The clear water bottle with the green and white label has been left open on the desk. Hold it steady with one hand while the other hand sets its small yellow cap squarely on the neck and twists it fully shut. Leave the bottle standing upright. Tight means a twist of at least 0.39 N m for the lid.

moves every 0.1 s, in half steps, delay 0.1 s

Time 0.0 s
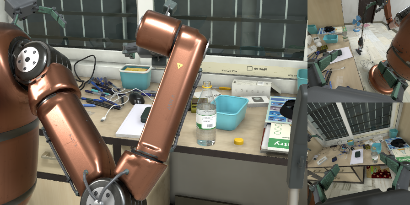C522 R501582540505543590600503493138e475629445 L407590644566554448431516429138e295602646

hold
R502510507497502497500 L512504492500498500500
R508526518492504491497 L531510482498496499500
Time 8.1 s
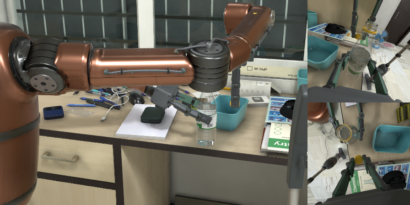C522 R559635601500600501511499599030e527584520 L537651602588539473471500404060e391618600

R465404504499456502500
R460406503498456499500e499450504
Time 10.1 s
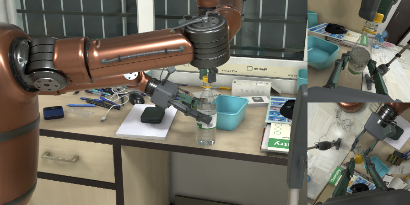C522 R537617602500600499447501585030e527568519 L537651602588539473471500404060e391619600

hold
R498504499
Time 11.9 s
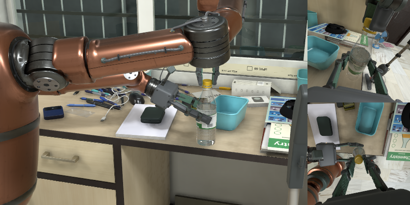C522 R537620602499600500600501492030e527568517 L537651602588539474471500404060e391618600

R499502502500630497500
R500502500500630497500
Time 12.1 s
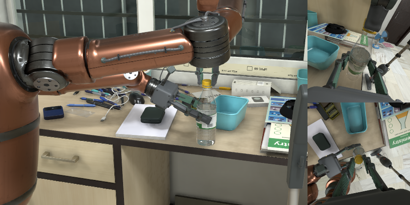C522 R537620602499600500589501454030e527568518 L537651602588539473471500404060e391619600

R500502500498632499500
R500502500498632499500
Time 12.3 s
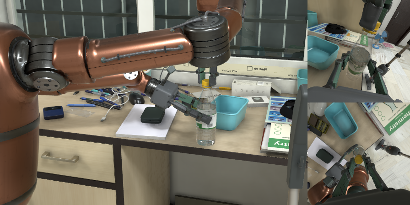C522 R537620602499600500564501423030e527568517 L537651602588539473471500404060e391619600

R500502500498632499500
R500502500498630499500
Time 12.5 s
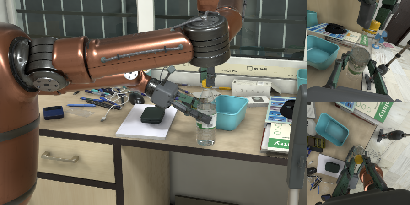C522 R537620603499600500528501404030e527568517 L537651602588539473471499404060e391618600

R500502500498630499500
R500502500498630499500
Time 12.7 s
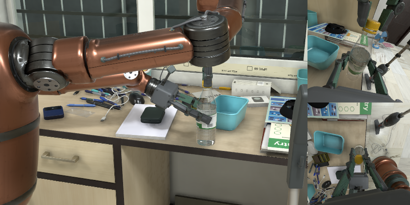C522 R537620603499600501488500401030e527567517 L537651602588539473471499404060e391618600

R500502500498630499500
R500502500500628500500
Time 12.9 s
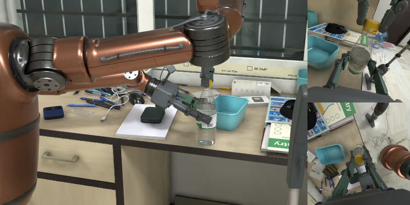C522 R537620603500600500450500413030e527567517 L537651602588539473471499404060e391618600

R500502500500610500500
R500502500500586500500
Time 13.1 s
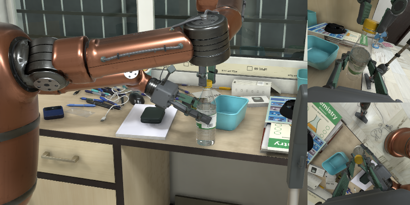C522 R537620602500600500422500437030e526567517 L537651602588539472470499405060e392618600

R500500500500554500500
hold
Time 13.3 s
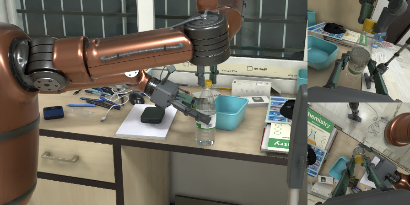C522 R537620602500600500410500457031e526567517 L537651602587540471469499405060e392617601

hold
R502500501
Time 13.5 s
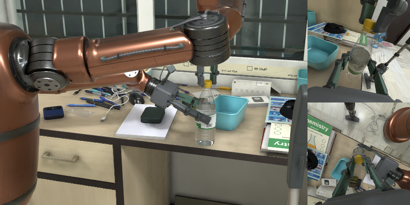C522 R537620602499600500408499461030e526567517 L537651602587539471469499405060e392618601

hold
R502500501501506498520 L502498501501494498524
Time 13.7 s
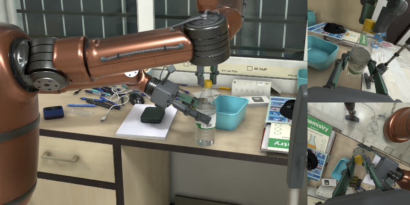C522 R537620602499600500408499461030e526567517 L537651602587540471469499405060e392618601

hold
L500498500
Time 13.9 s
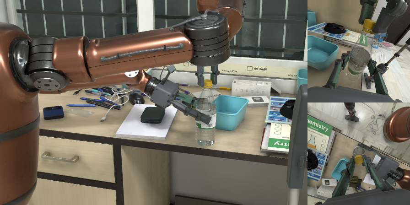C522 R537620603500600500407500462035e526567517 L537650602588539472470499405063e392618601

hold
hold
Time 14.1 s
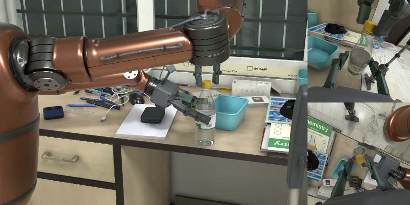C522 R537620602500600500407500463050e526567517 L537650602588539473471499404077e391618600

hold
R498496499500502500503 L497498500500500500507
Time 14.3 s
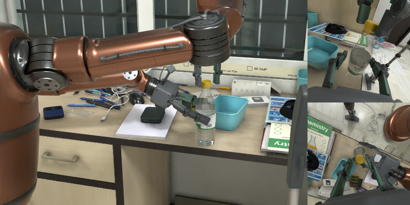C522 R537620603500600500407500464050e526567517 L537650602588539474471500404084e391619600

R497484500 L485498505
R496466499501500498508 L465498512500500500516
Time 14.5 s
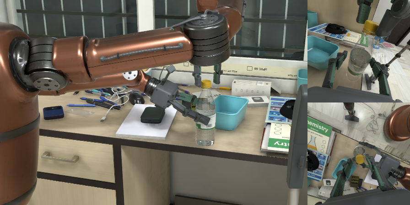C522 R537620602500600500407500464053e526567517 L537650602588539474471500404086e391619600

R488442492507500492500 L436494521
R481428486512500484508 L414488526
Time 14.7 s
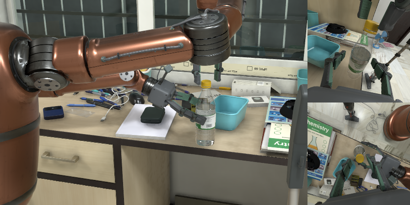C522 R537617602500600501407501464060e526566517 L534650603588539474472500404100e388621602

R470424476520500475500 L403476526
R463432470524500470500 L403470526
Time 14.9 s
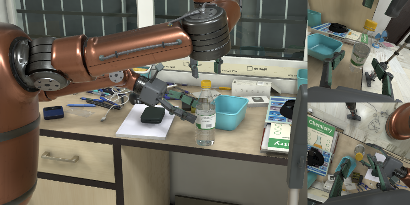C522 R535610601506600505407508465065e526563514 L526649606588539474472500404100e381628607

R454446462525500469500 L415464524e428544527
R448458460525500469500 L429464520e446536514
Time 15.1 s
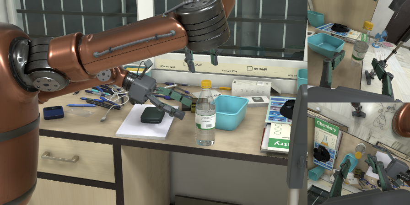C522 R532604598516598513408520466065e523555506 L517646608588539474472500404100e373634610

R446470461524498473500 L447466515e467530498
R452480463520498477500 L461474511500502500500e482526487
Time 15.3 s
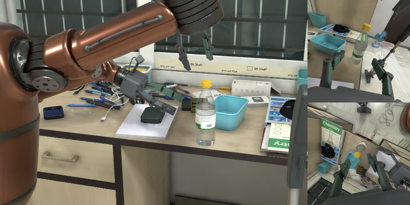C522 R527601594527594520411532468065e517543497 L511643610588539474472500404100e367637612

R463488470516500485500 L478484507e493518486
R472494478511500488500
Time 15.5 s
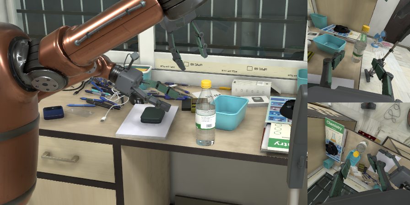C522 R523599591533591526414540470065e509533489 L508641611588539474472500404100e365640611

hold
R491498495
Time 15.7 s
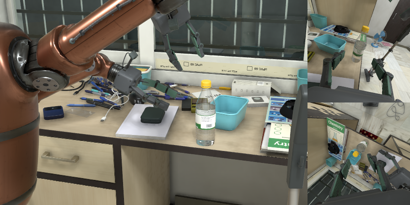C522 R521599589537588529415545471065e505529485 L507640611588539474471500404100e365641610

R498498499502500501500
hold
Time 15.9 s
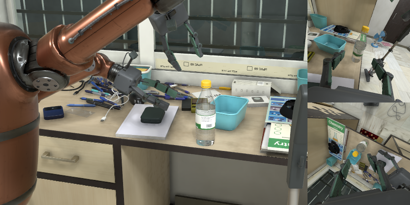C522 R520599589537588529415545471065e504528484 L507640611588539473471500404100e365641610

hold
hold
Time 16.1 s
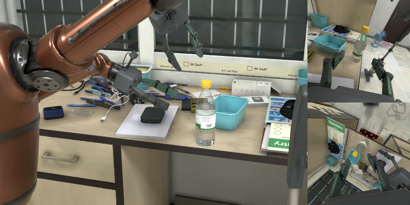C522 R520599589537588530415545472065e503528484 L507640611588539473471500404100e365641610

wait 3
R499500502 L499500502
hold
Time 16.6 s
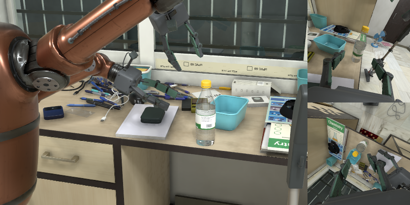C522 R520599589536588530415545471065e503528484 L507640611588539473471500404100e365641610

hold
hold
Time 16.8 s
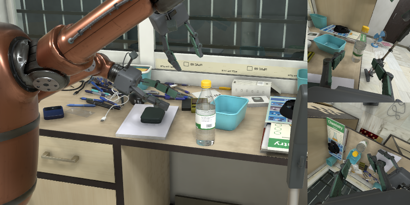C522 R520599589536588530415545471065e504528484 L507640611588539473471500404100e365641610

hold
hold
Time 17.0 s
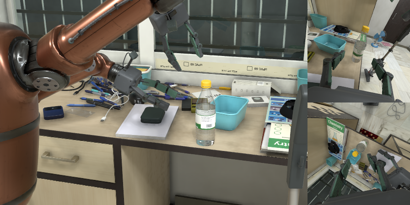C522 R520599589536588530415545471065e504528484 L507641611588539473471500404100e365641610

hold
hold
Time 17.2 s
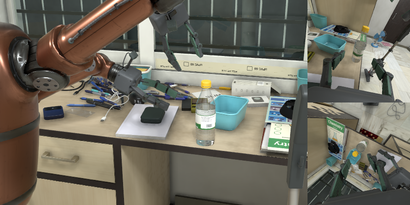C522 R520599589536588530415545471065e504528484 L507641611588539473471500404100e365641610

hold
hold
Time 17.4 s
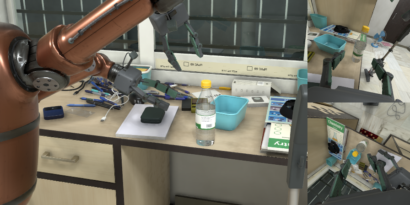C522 R520599589536588530415545471065e504528484 L507641611588539473471500404100e365641610

hold
hold
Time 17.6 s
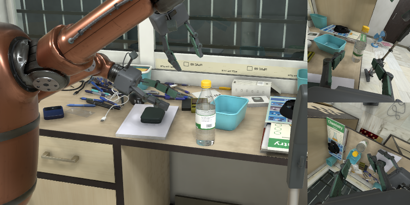C522 R520599589536588530415545471065e504528484 L507641611588539473471500404100e365641610

done
